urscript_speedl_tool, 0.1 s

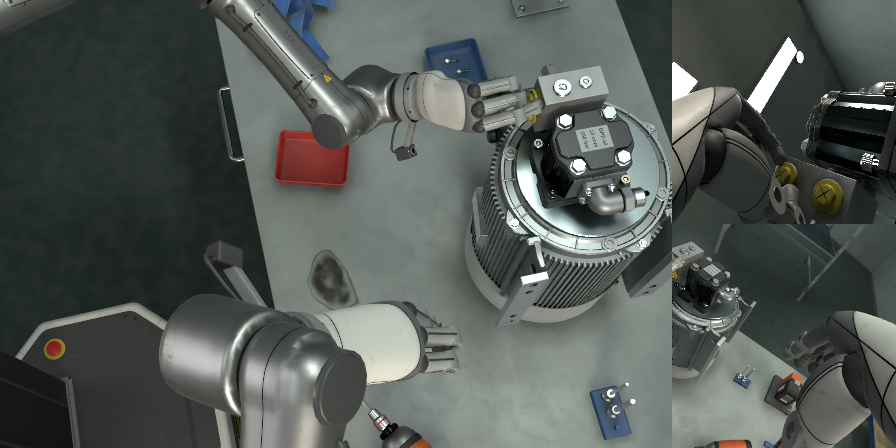R 3 817 156, 0 100 0, 98 0 22, 104, tips 9 -10 133, 25 112 135, 7 113 135, -11 113 131. L 214 1016 515, 98 0 19, -13 77 63, 11, tips 16 -30 122, 18 -68 122, 7 -47 72, -11 -45 64. Camera 1492, -4 94 33, 100 4 0

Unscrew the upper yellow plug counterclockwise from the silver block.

speedl(in_tool([0.000, 0.000, 0.000, 0.00, 0.00, 0.00]), a=5) # right
rq_move(0) # right
set_thumb([0.000, 0.000, 0.000]) # right
set_index([0.000, 0.000, 0.000]) # right
set_middle([0.000, 0.000, 0.000]) # right
set_ring([0.000, 0.000, 0.000]) # right
speedl(in_tool([0.002, 0.003, -0.009, 0.00, 0.00, 0.00]), a=5) # left
rq_move(237) # left
set_thumb([0.000, 0.000, 0.000]) # left
set_index([-0.001, 0.009, 0.000]) # left
set_middle([0.000, 0.000, 0.000]) # left
set_ring([0.000, 0.000, 0.000]) # left
